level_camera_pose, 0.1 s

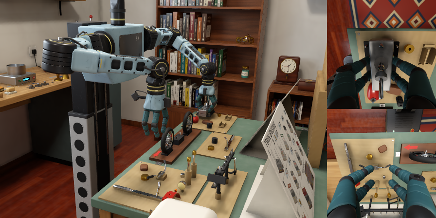R -20 403 1055, 0 100 0, 41 0 91, 32, tips 19 -24 131, 19 24 131, -19 24 131, -19 -24 131. L 243 518 1710, 0 100 0, 91 0 -41, 37, tips 19 26 130, 19 -27 131, -19 -27 131, -19 26 131. Base. Camera 1370, 1 29 96, 100 -2 0
R495601514500600500541500591032t500500500i500500500m500500500r500500500 L561630678500600500591500459037t500500500i500500500m500500500r500500500 B500500500

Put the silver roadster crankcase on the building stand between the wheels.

Ri500499499m500499499r500501499 L558619671500600500591500459022t500473489i500542477m500541478r500459478
